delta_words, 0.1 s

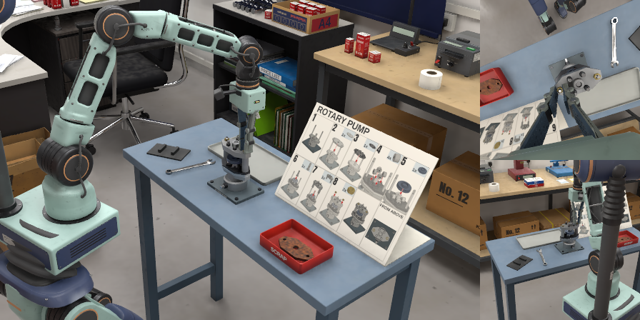R 30 811 1531, 0 100 0, -54 0 84, 14. Base. Camera 981, 1 49 87, 100 -2 0

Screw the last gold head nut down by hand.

R right 0 open 10 B500500500
